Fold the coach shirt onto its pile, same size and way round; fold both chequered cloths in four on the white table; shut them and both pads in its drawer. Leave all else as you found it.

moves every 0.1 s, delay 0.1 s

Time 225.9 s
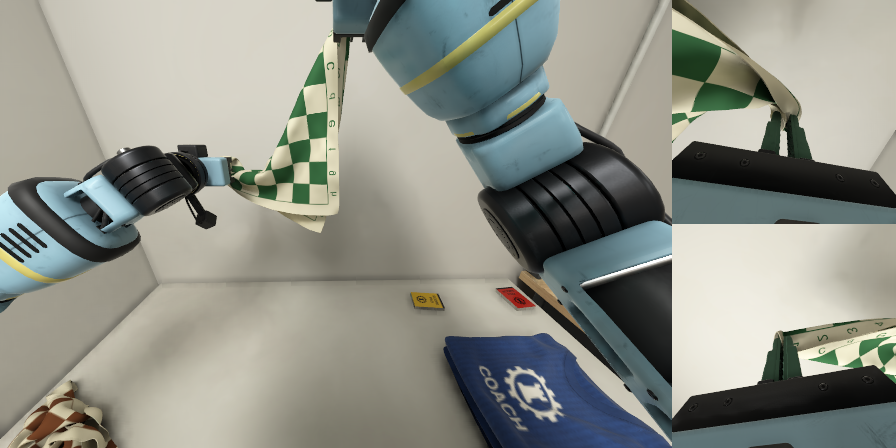C525 R506470363497517599500599483002e552522299 L438525377497509600400500497010e381556285 E500525

hold
hold
hold
hold
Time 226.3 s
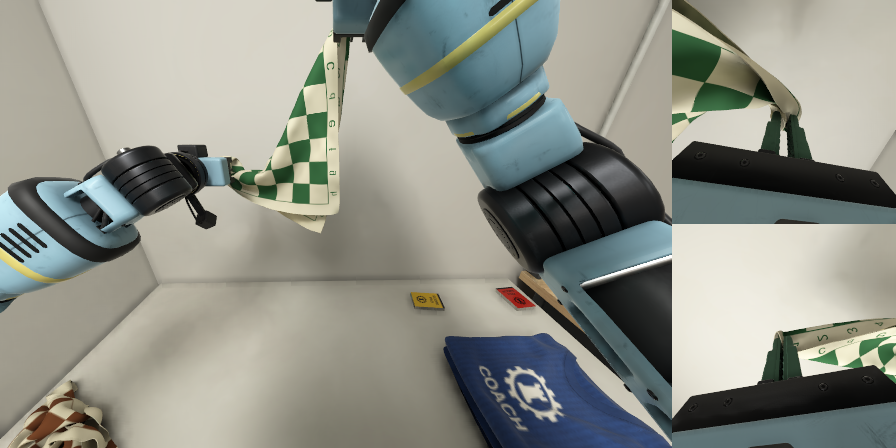C525 R505470363497517599500599483002e552522299 L438525377497509600400500497010e381556285 E500525

hold
hold
hold
hold
hold
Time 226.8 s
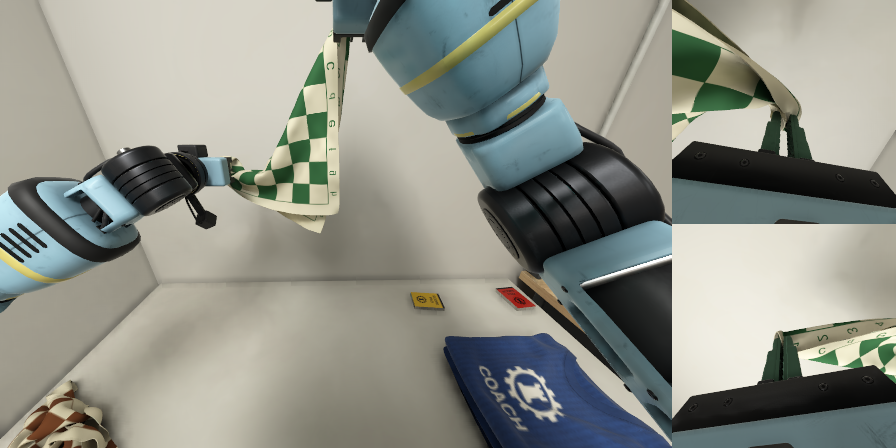C525 R505470363497517599500599483002e552522299 L438525377497509600400500497010e381556285 E500525

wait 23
L500500500500500500520
hold
hold
hold
L500501499500500500521
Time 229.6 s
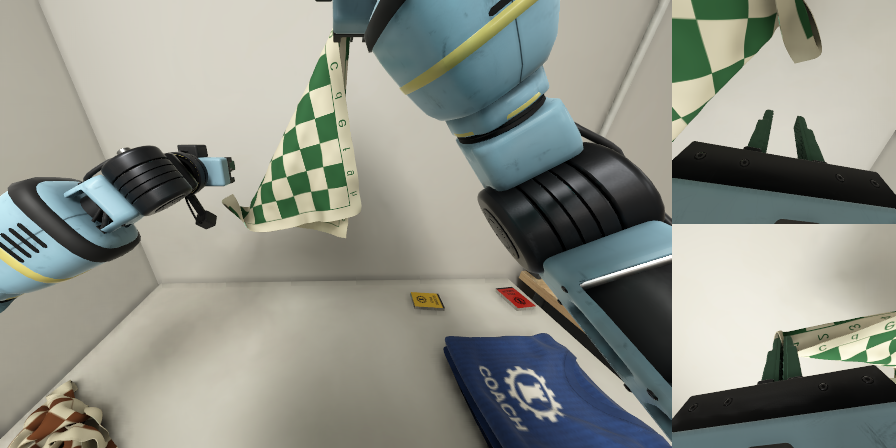C525 R505470363497517599500599483002e552522299 L438525377497509600400500497030e381556285 E500525

L499503497500500502500
L497507494500500505510
L495513488500501510500
L493519483500501513504
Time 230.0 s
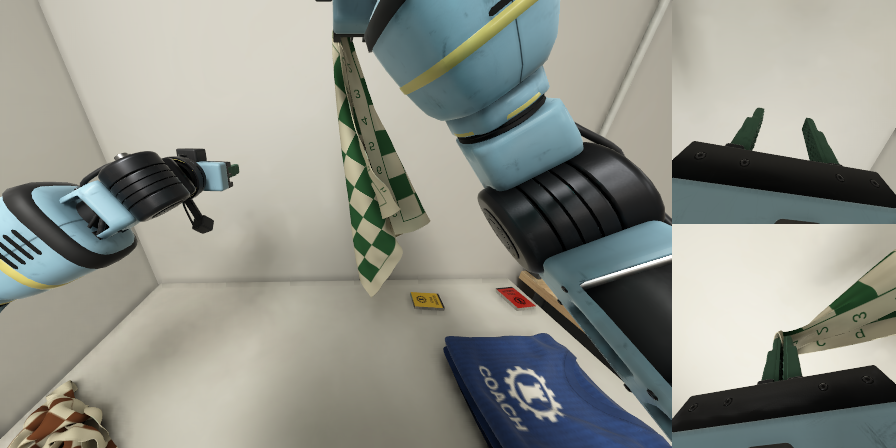C525 R506470363497517599500599483002e552522299 L437527375497509600400495497055e380557284 E500525

L492521480499501515500
L492522480499501515504
L492521480499502515500e483500479
L492521481499502515503e484500479
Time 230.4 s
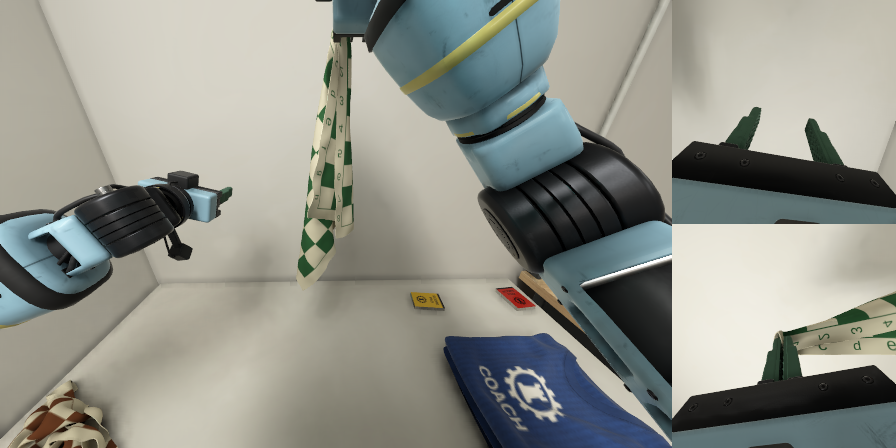C525 R505470363497517599501599483002e552522299 L434536366497508600404473499063e373559277 E500525

L492521481499501515500e486501480
L492521481500501515503
L493518483500501513500
L494516486499501511500
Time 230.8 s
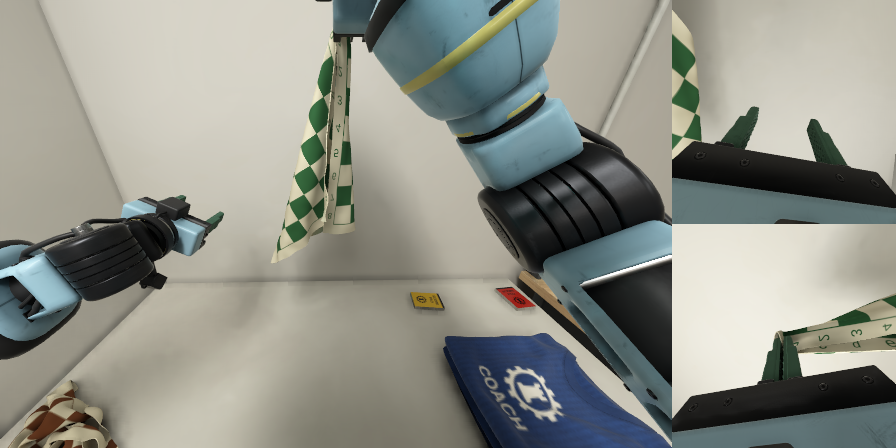C525 R505470364497517599500599483002e552522299 L430545358497508600412453501069e367559268 E500525

L496511489499501508500
L498508493500501506500
L499504497500500503500
hold
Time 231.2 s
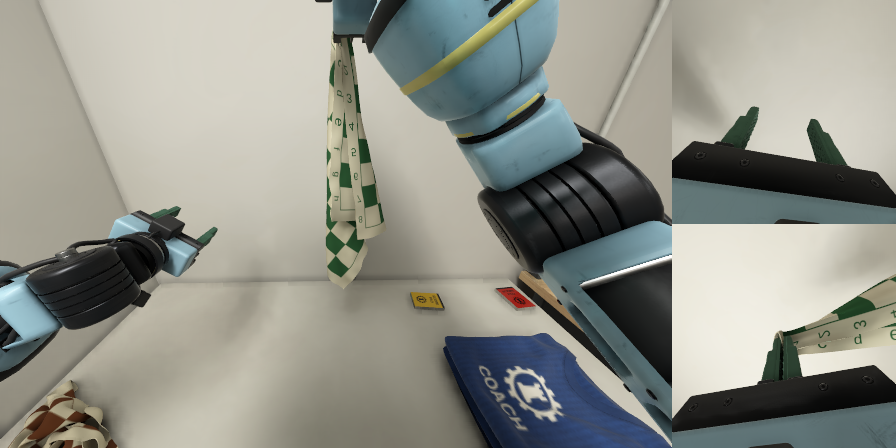C525 R506470364497517599501599483002e552522299 L429550354497508600418443502069e364560262 E500525

L500500500
hold
hold
hold
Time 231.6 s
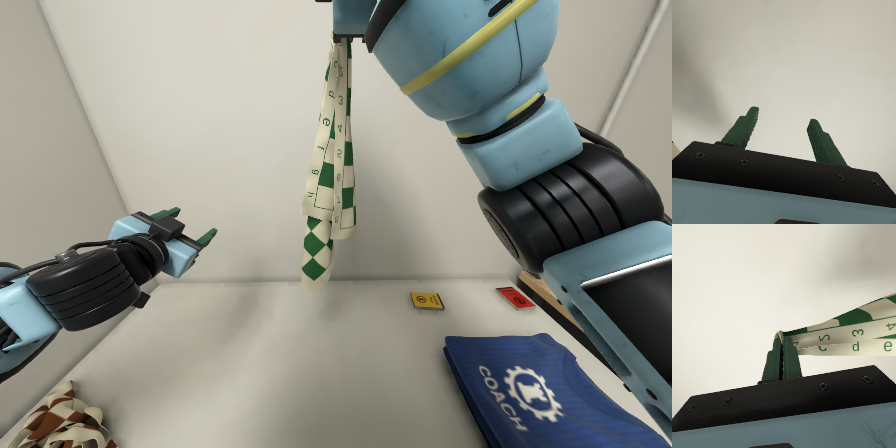C525 R506470364497517599500599483002e552522299 L429550354497509600418443502069e364560262 E500525

hold
hold
hold
hold
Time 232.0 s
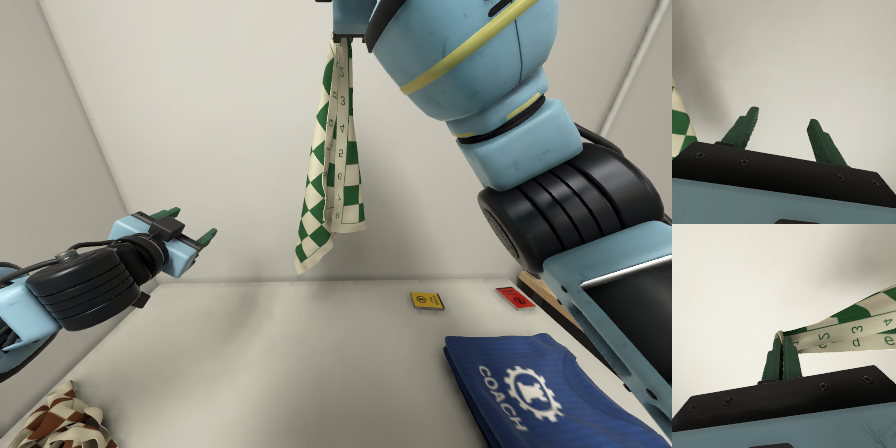C525 R505470364497517599500599483002e552522299 L429550354497509600418443502069e364560262 E500525

hold
hold
hold
hold
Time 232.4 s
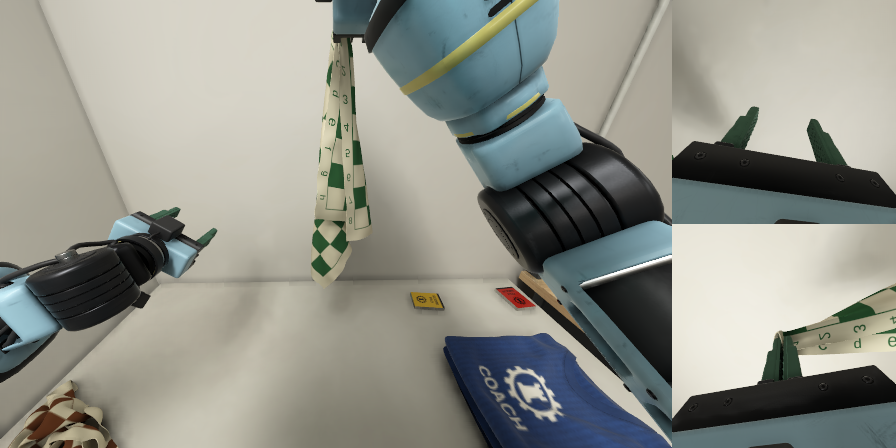C525 R505470364497517599500599483002e552522299 L429550354497509600418443502069e364560262 E500525

hold
hold
hold
hold
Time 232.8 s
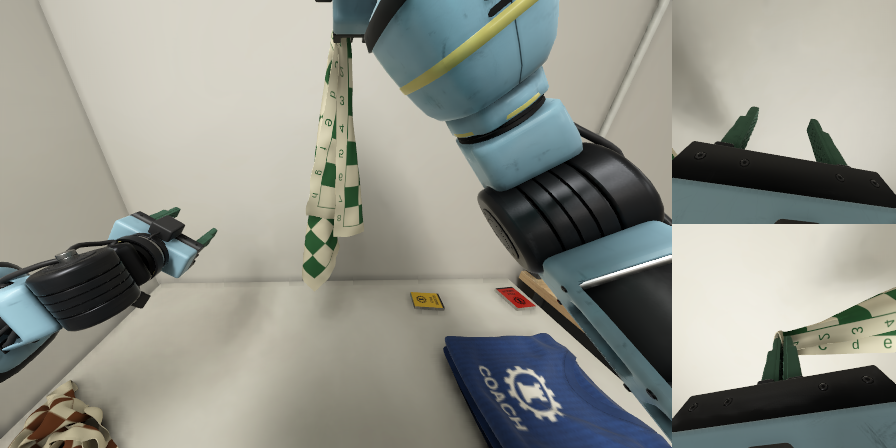C525 R505470364497517599500599483002e552522299 L429550354497509600418443502069e364560262 E500525

hold
hold
hold
hold
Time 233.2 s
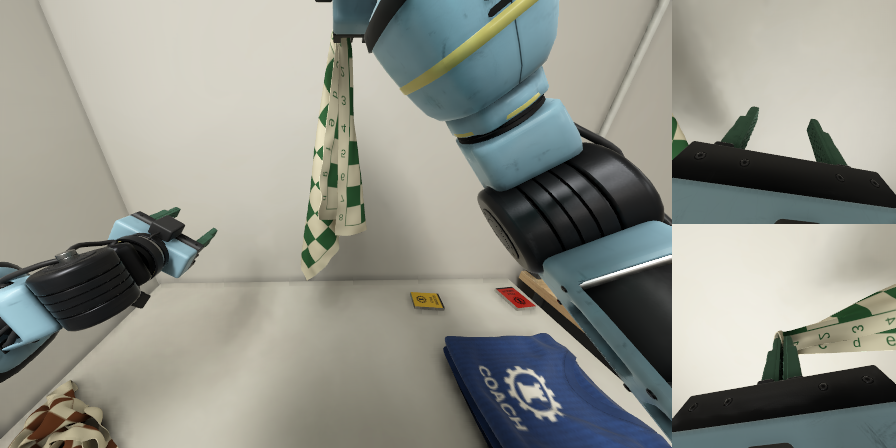C525 R505470364497517599500599483002e552522299 L429550354497509600418443502069e364560262 E500525

L502501500499502499500
L504502501499505498500
L506503501498508497500
L508504502497510497500
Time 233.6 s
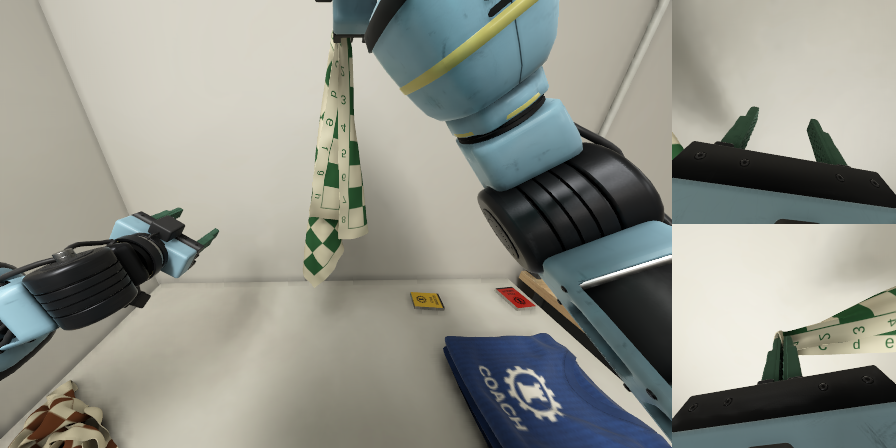C525 R505470364497517599500599483002e552522299 L430550354502510600417445507069e363560261 E500525

L510505502497512496500
L512506502496514495497
L512506502496515494500
L513505502496516494500
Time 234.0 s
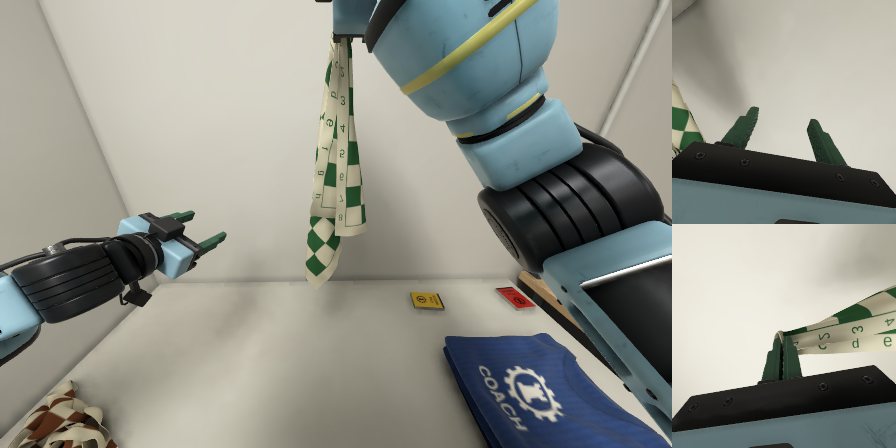C525 R505470364497517599500599483002e552522299 L434552355521514597417451525066e361560257 E500525

L512505501496516494500
L512505501496515495497
L513505501496515495500
L513505501496515494500
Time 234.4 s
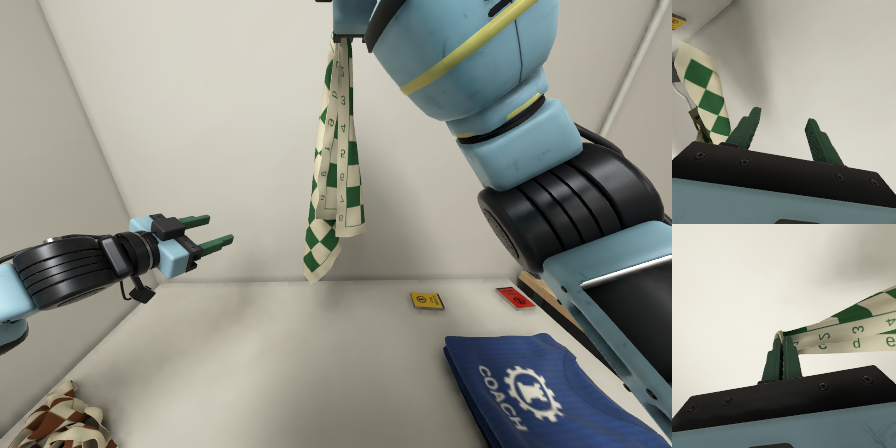C525 R505470364497517599501599483002e552522299 L440555356544517588421460547063e360559255 E500525

L511505500496515494500
L510504500496514495497e500487501
L509503500497512496500e501488503
L508503500497510496500e502495504
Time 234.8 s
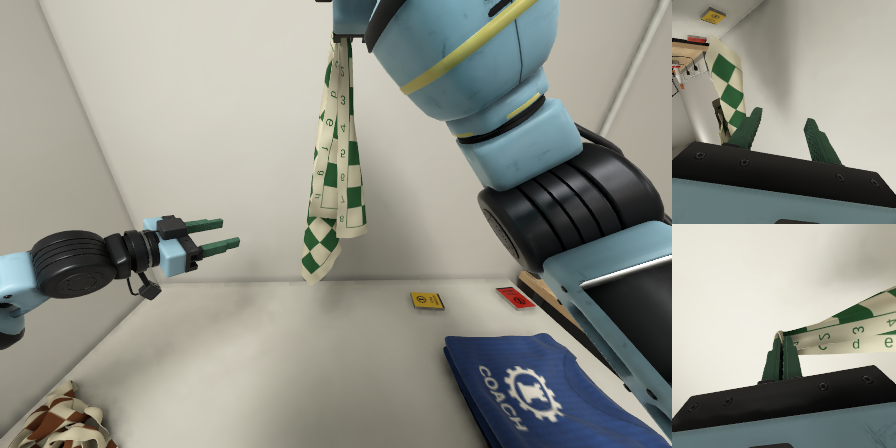C525 R506470363497517599501599483002e552522299 L445556356562517576430469564060e360556255 E500525

L507504500497509496500e503503506
L508503501497510496500
L510505500497513496500
L512504500497515495497
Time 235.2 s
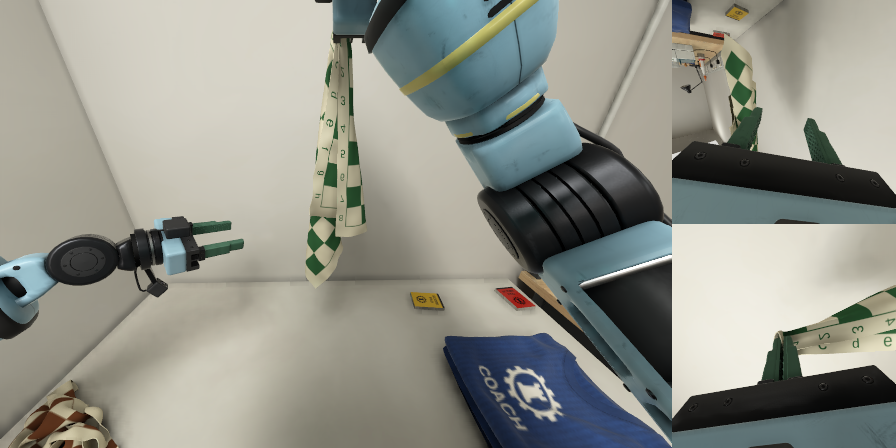C525 R505470364497517598501599483002e552522299 L448558356576516563441477577060e362559259 E500525

L512504499496515495500
L512504499496515494500
L511503499496516494500
L511504499496516494497
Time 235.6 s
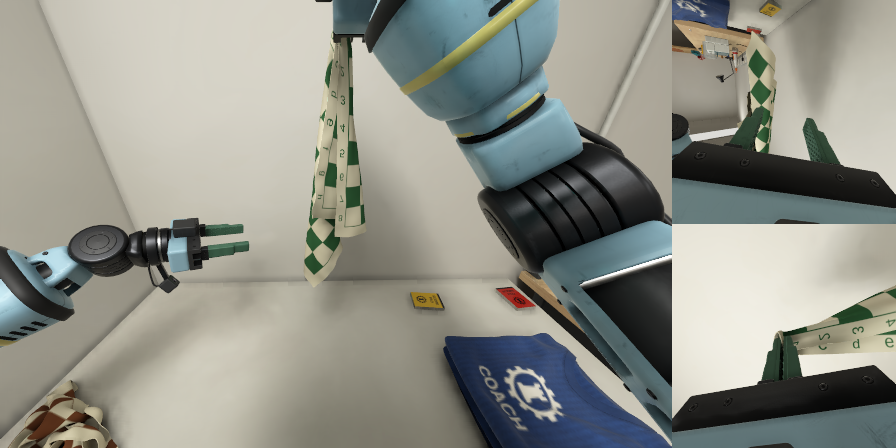C525 R506470364497517599500599483002e552522299 L453560356588513546456485588057e365565264 E500525

L511503499496515494500e517521519
L511504499496515494500e520524520
L510504499496515495500e522522521
L509504499497514495497e522519520
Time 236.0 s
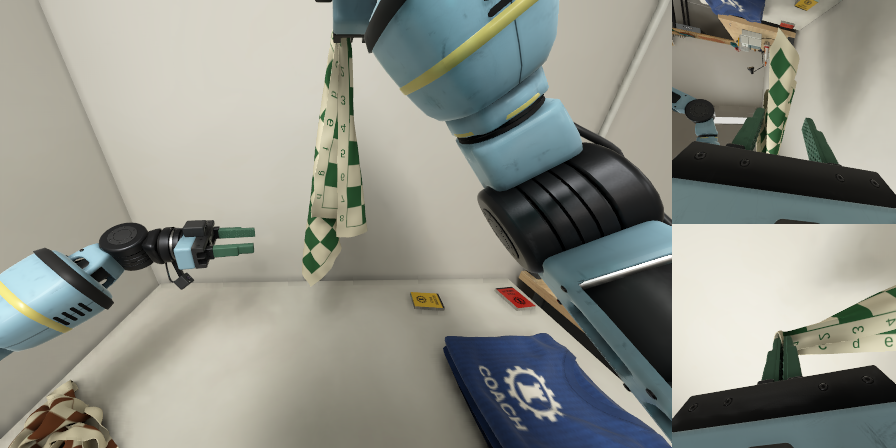C525 R505470364497517599500599483002e552522299 L457561355597507524476494597054e372574272 E500525

L509503499497513495500e522516518
L507502499497511496500e520513515
L505501500498508497500e516510512
L503502500498505498500e511507507
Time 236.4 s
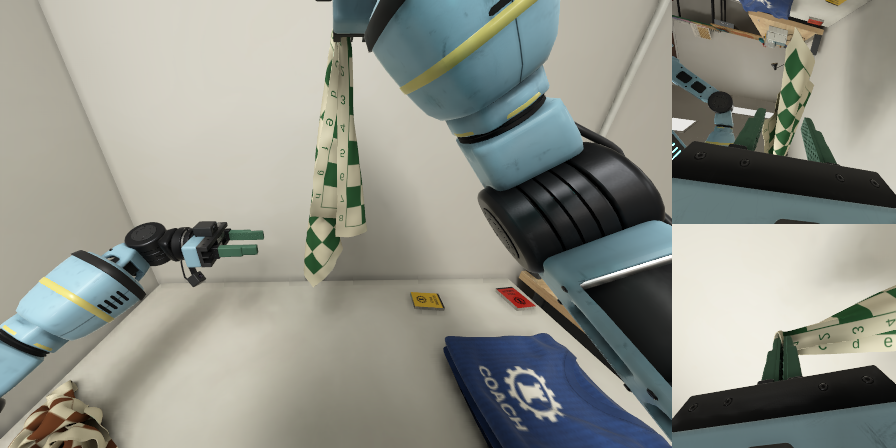C525 R506470363497517599500599483002e552522299 L460562355600500505495499600051e383582280 E500525

hold
hold
hold
hold
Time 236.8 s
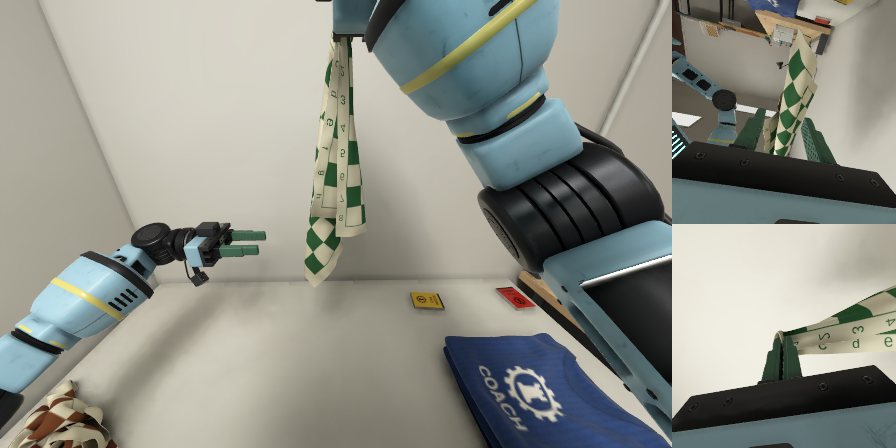C525 R505470364497517599501599483002e552522299 L461562355600500503497500600051e384583281 E500525

hold
hold
hold
hold
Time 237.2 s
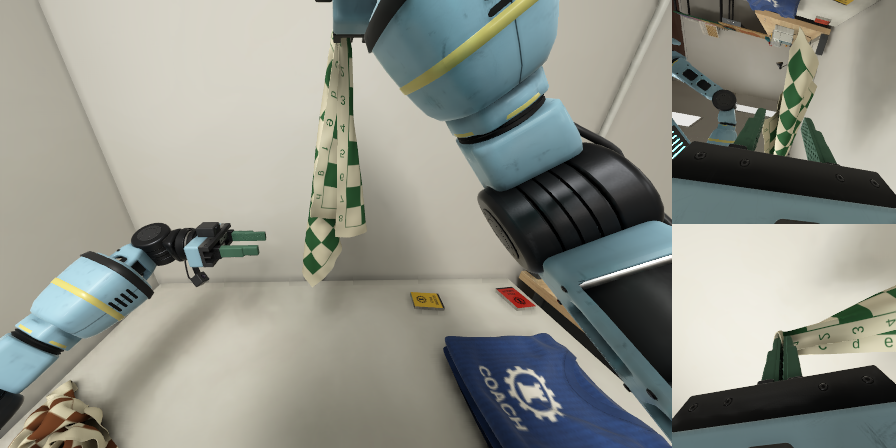C525 R505470364497517599500599483002e552522299 L461562355600500503497500600051e384583281 E500525

hold
hold
hold
hold
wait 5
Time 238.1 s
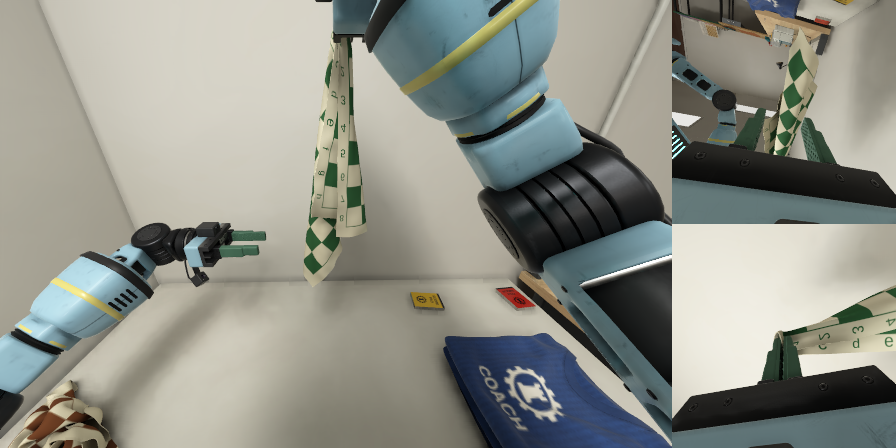C525 R506470364497517599500599483002e552522299 L461562355600500503497500600051e384583281 E500525

hold
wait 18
L503498499501498499500
L506496497501496499496e498508494
L509494495501493498500e495509491
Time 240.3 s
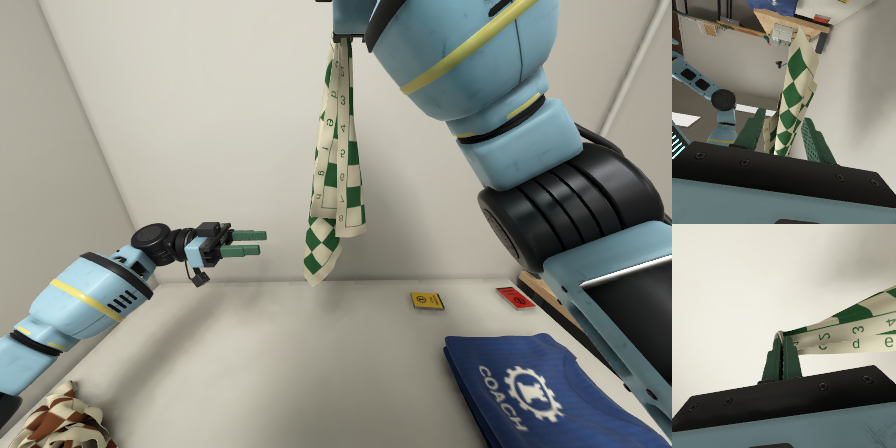C525 R505470364497517599500599483002e552522299 L462562355600499505495499600048e384583281 E500525

L511493493501491497497
L514491492502489496500
L516489491502488495497
L517488490502487494500
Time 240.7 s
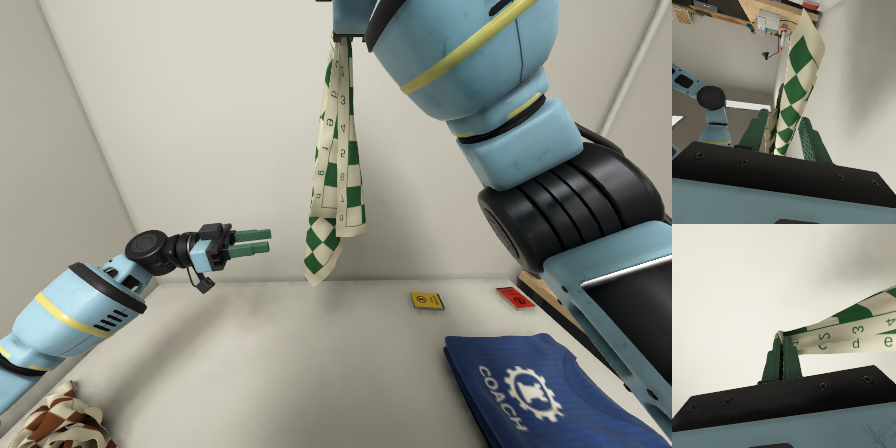C525 R505470363497517599501599483002e552522299 L468558351597493521479498598041e380587275 E500525

L517488490502487495500
L516489490502487495500
L516488490502487495494
L515489490502487495500
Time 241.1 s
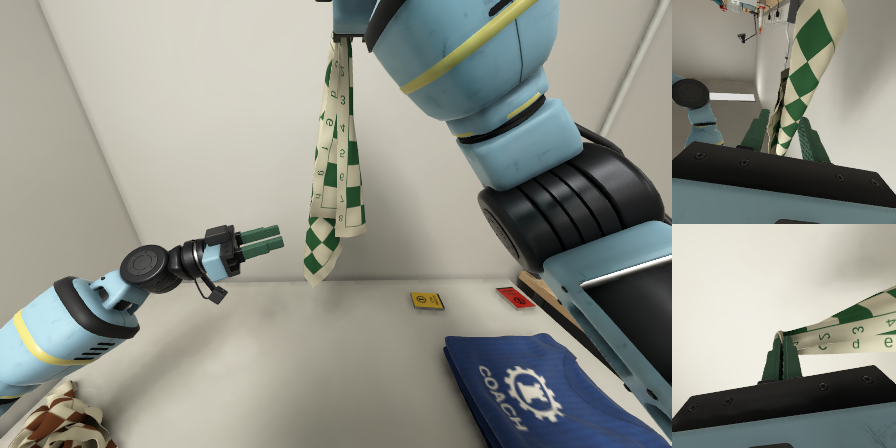C525 R505470363497517599500599483002e552522299 L474553347592486537462498592035e377587271 E500525

L514488490502488495500
L512489491502490495500
L510490492502491495500e492453506
L508493494501492496497e497464506
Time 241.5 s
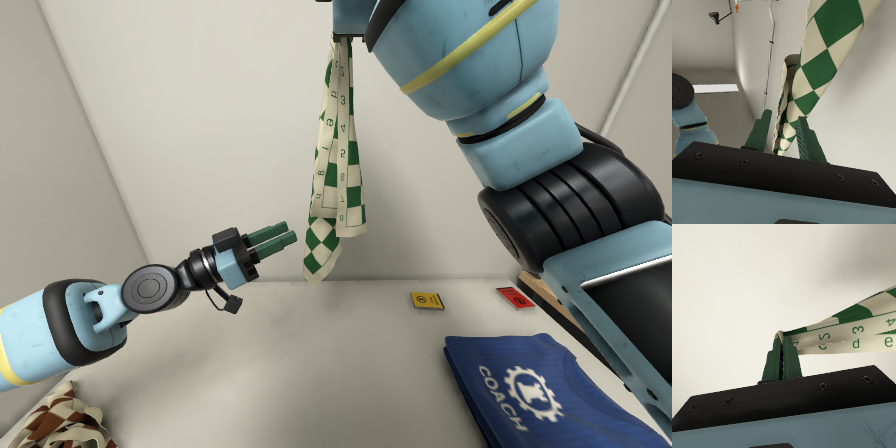C525 R506470363497517599500599483002e552522299 L480548343583478551447499585035e371574271 E500525

L506496497500493498500
L503497498500496499500
L502499499500498500500
hold
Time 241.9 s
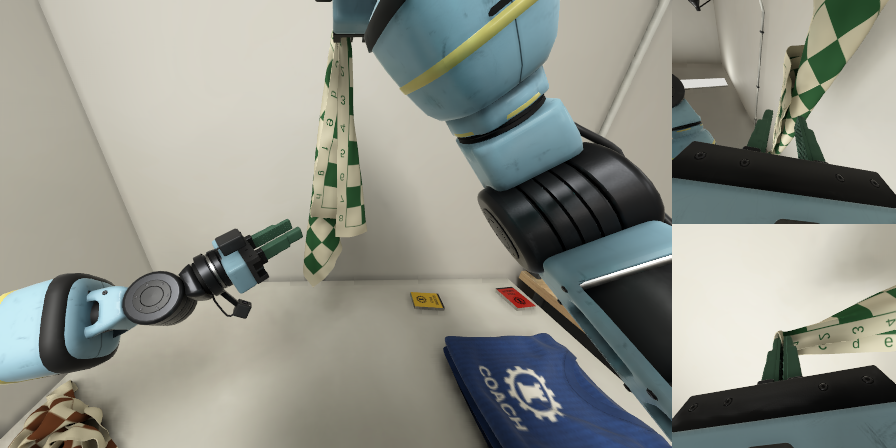C525 R505470363497517599500599483002e552522299 L482547342578476558440500580032e371562273 E500525

hold
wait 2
L501499501
L503499502
L505498504
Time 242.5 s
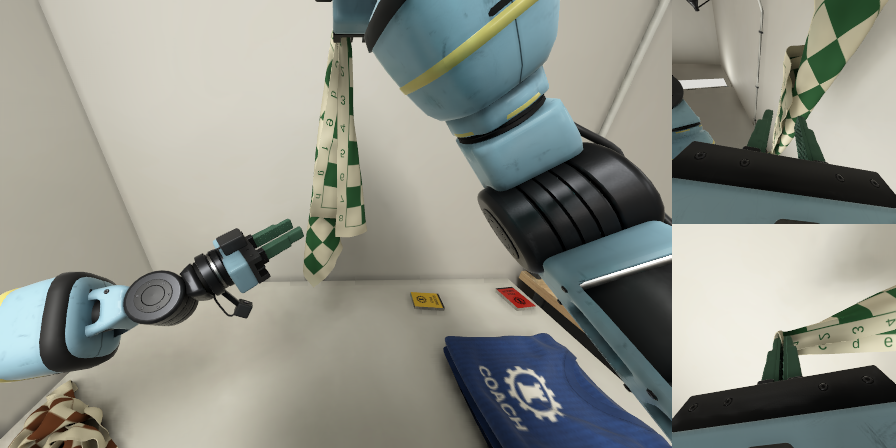C525 R505470363497517599501599483002e552522299 L483546342578476558440500580032e371562274 E500525

L507497506
L508496507
L509495507
L510495507
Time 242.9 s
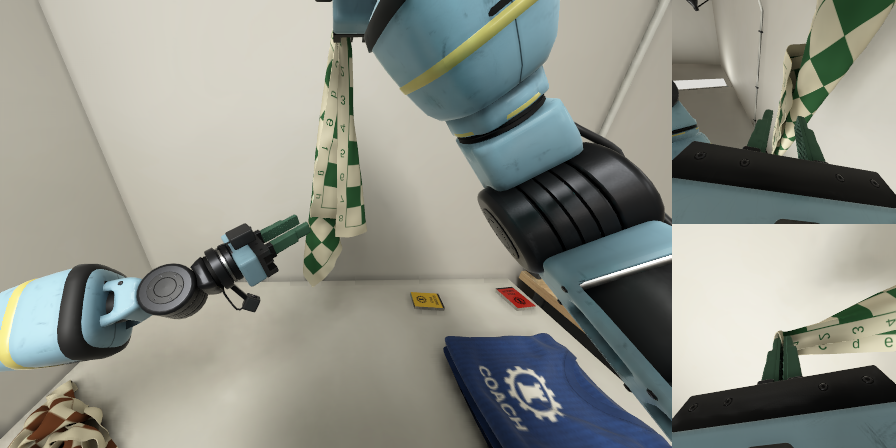C525 R506470363497517599500599483002e552522299 L486545344578476558440500580032e373561277 E500525

L510495507
L510496508
L510496508
L509496507
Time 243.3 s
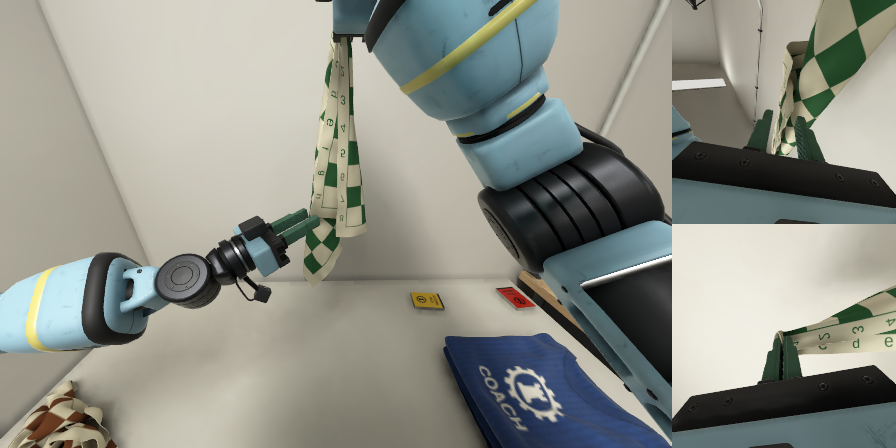C525 R505470363497517599500599483002e552522299 L491543348578476558440500580032e378558282 E500525

L507496506
L505498504
L504498503
hold
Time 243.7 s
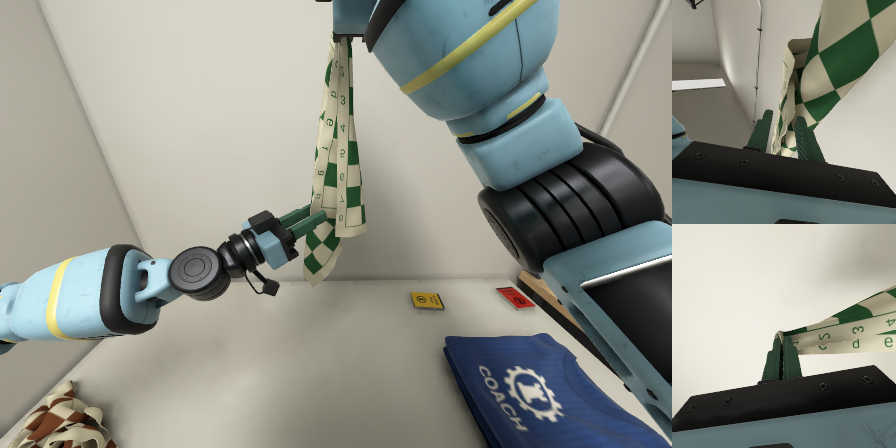C525 R505470363497517599500599483002e552522299 L493542350578476558440500580032e380557284 E500525

hold
hold
L500500500500501499468
hold
L500501500500500500500
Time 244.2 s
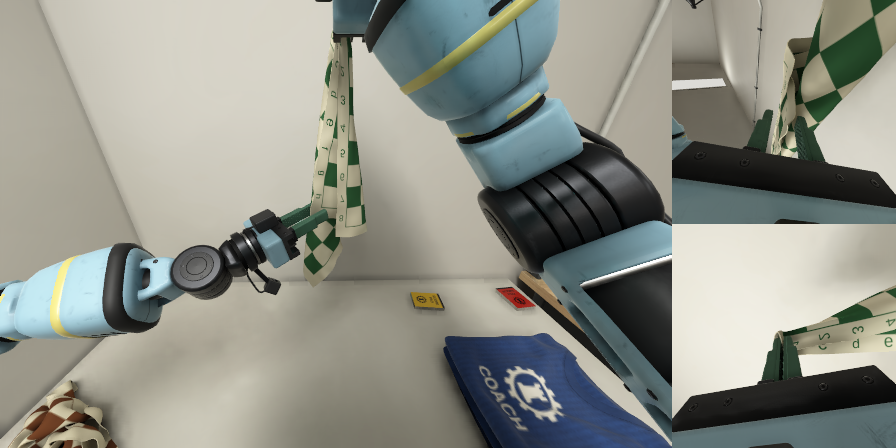C525 R505470363497517599500599483002e552522299 L494542350578476558440500580026e381557285 E500525

hold
hold
hold
hold
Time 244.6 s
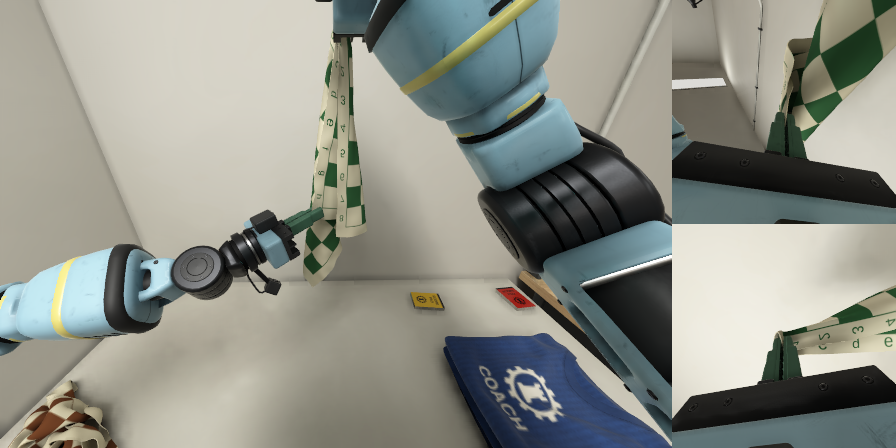C525 R505470363497517599500599483002e552522299 L494542350578476558440500580002e381558284 E500525

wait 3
R501501500499501502500 L498499500500502501500
R502502500498502505500 L496499501499504502500
R502504500497502508500 L493499502499507504500
R502505501496503510500 L492499501499509505500
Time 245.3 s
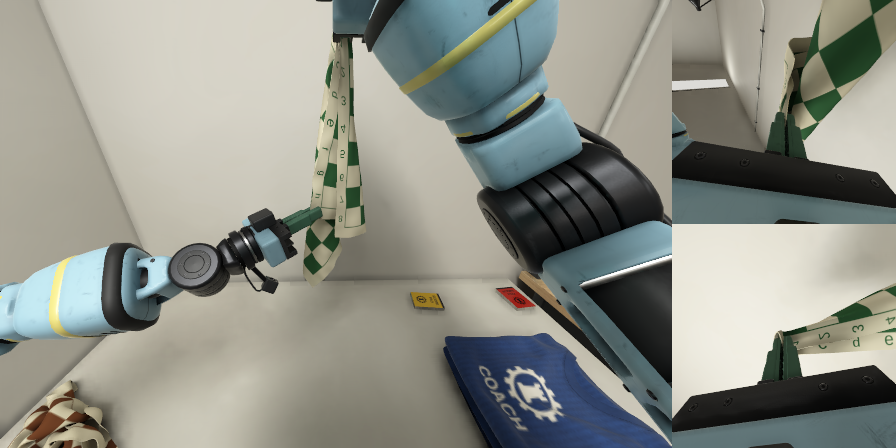C525 R506470363498518598497598482002e552522299 L493542350580477556443500582002e380558284 E500525

R503507501494504512500 L490499502498512506500
R504507500494505514500 L487499503497513507500
R505508500494505515500 L485500504497514508500
R505508501493505516500 L486499502497514508500
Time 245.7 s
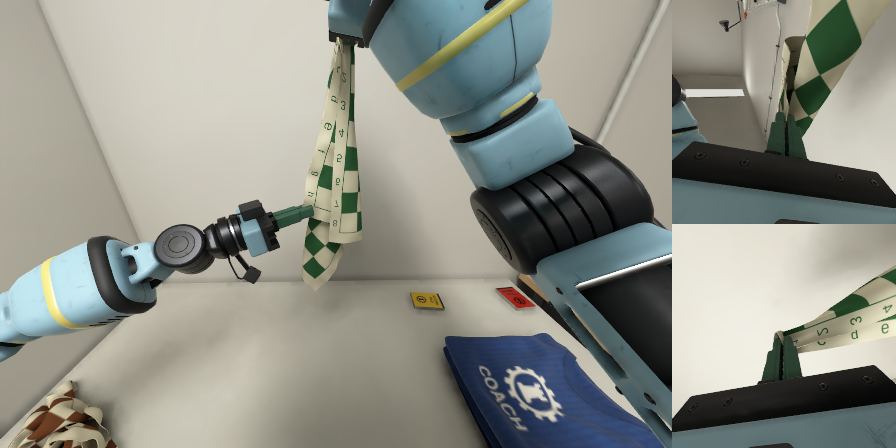C525 R507473364499525597479595475002e550522299 L489541351589486543457498590002e379566282 E500525

R504508501493505515500 L487499502497514507500
R504507500494505515500 L486498502498514507500
R504508500494505515500 L486499501498514508500e507491508
R504508501494505515500 L486498501497514508500
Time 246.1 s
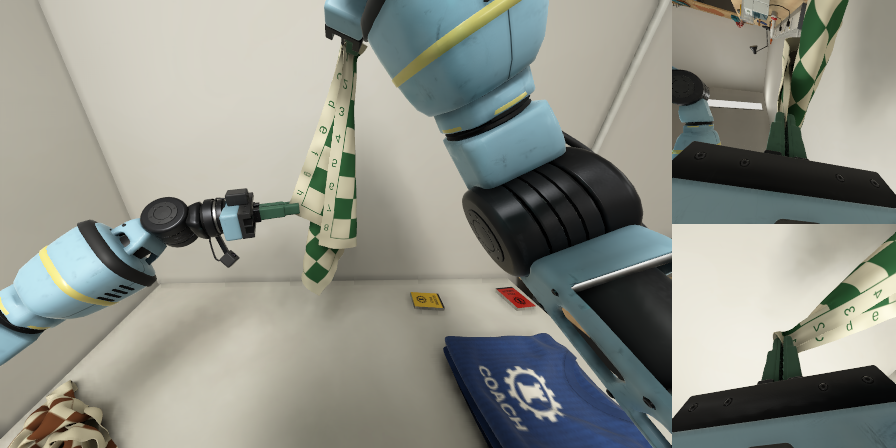C525 R509476364499534594456584469002e548522299 L482540352597497524476498597002e382570284 E500525

R505508501494505515500 L486497502498513508500
R505509501494505516500 L487498503499510507500e513495512
R506511502494505516500 L490497504501505507500
R506512502495506516500 L493497506503501508500
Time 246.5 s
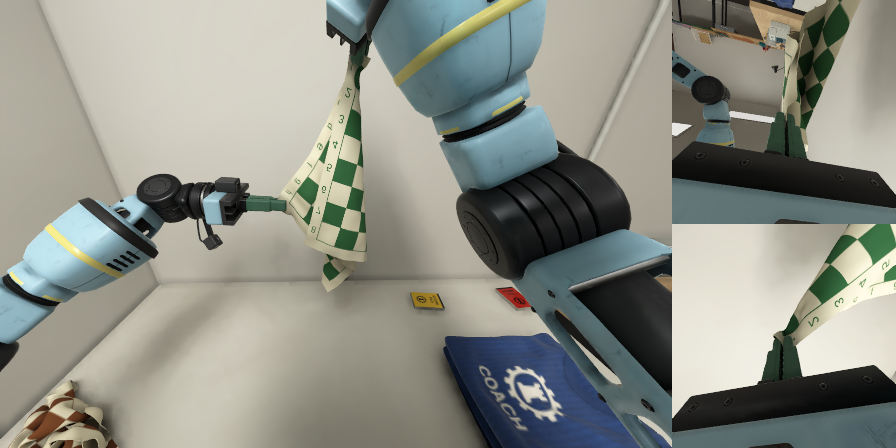C525 R511480364498542591436569466002e546524299 L476539353599509506495498600002e386565288 E500525

R507512502496506515500 L493496506505499508500
R507512503496506515500 L493496506506499507500
R508512504496506516500 L493496507506499507500
R507512503495506516500 L493496507505499507500
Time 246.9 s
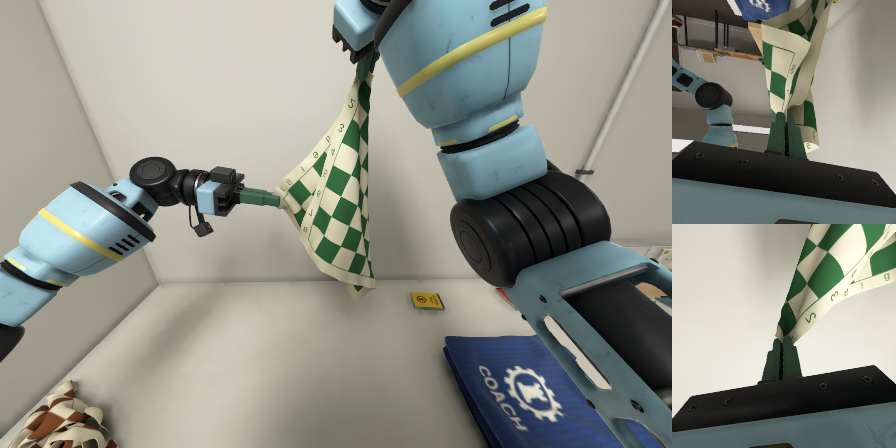C525 R514486366495548588418547469002e546529301 L472538356598520507495490599002e387560290 E500525

R507512503495506515500 L493496506505499507500
R507512503496506515500 L493496506505499507500
R507512502496506515500 L493496506505499507500
R507513503495506516500 L493496507505499507500
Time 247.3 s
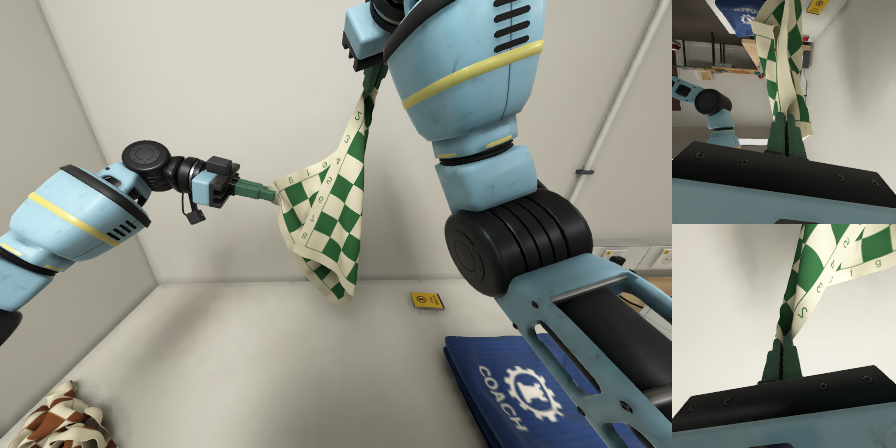C525 R517491367491552585408528474002e546532302 L470536358595529509495483599002e388556291 E500525

R506512503495506516500 L493495507506499507500
R506512503496506515500 L493496507506498507500
R506512503496506515500 L493496506505498507500
R507512503496506516500 L493496507505499507500
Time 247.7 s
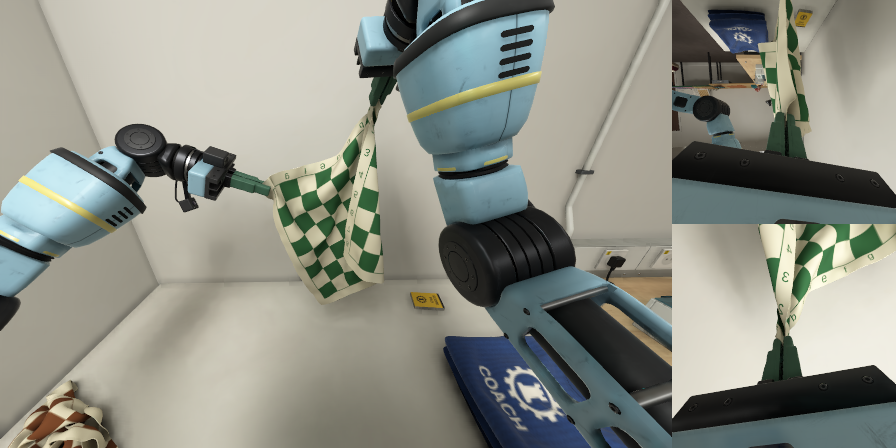C525 R520497368486555582402502482002e546539304 L466534362591538515495474596002e389550291 E500525

R507512503495507516500e502511503 L493495507506499507500
R507512503495506515500e506510503 L493496507505499507500
R506512504494506514500e508508503 L493497506505498507500
R505510504494506514500e505505502 L495497506505497506500
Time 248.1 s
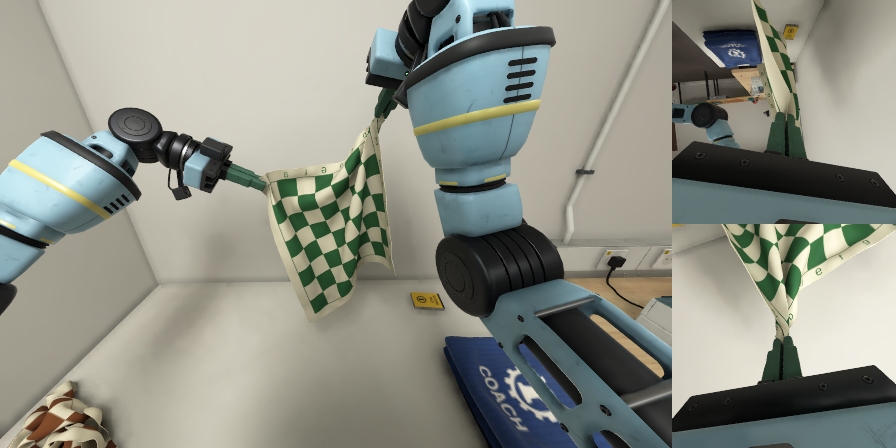C525 R523502369481557580403478492002e548543305 L463533365587546519497467594002e391546292 E500525

R505511505492506514500 L496499506505497505500
R505511505492506514500 L496498506505497505500
R505512505492507514500 L496499506505497506500
R505512505492507514500e503505501 L497500506505496505500
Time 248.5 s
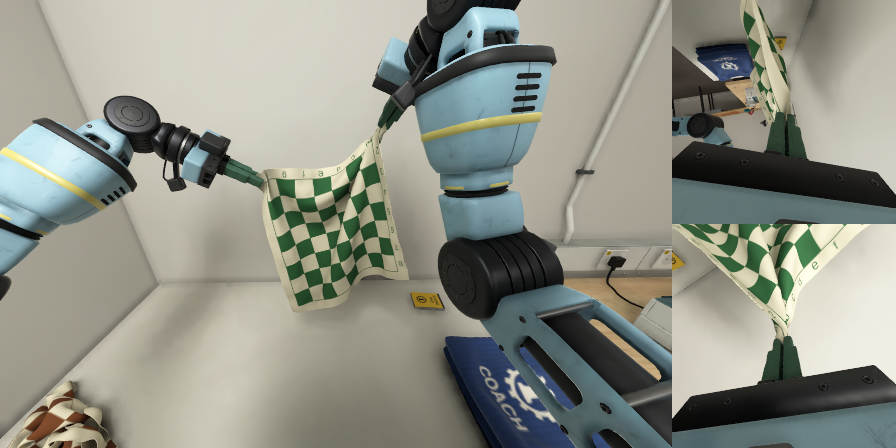C525 R525507371476561575409458505002e548545305 L462532367581552527496460591002e391543291 E500525

R505511505492506514500e507504501 L497499505505496505500
R506510505492506514500e505504501 L496499505505497505500
R506511505492506514500 L496499506505497505500
R504512505492506514500 L497500507504497505500
